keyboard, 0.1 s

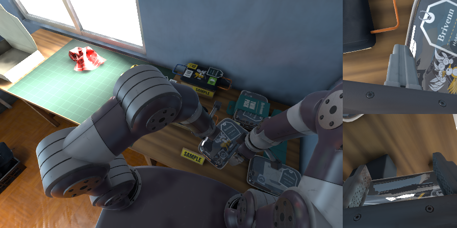R 268 642 227, -6 100 6, -70 0 -71, 94. L 167 635 328, 35 86 36, 71 1 -70, 0. Base. Camera 778, 0 84 54, 100 0 0

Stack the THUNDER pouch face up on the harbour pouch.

R> d7 s8 e5 L> d15 s2 e4
